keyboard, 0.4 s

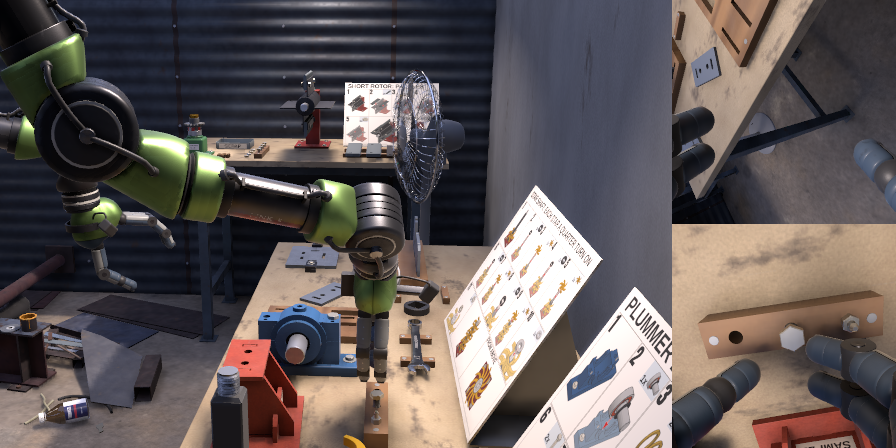R 53 464 952, -1 100 0, -12 0 -99, 26, tips 0 -22 145, 12 21 147, -12 21 146. L -329 412 1250, 64 70 31, -61 71 -36, 80, tips 0 50 145, 12 -48 146, -12 -48 146. Base. Camera 1350, 0 27 96, 100 0 0

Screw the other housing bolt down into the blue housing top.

R> f2 s2
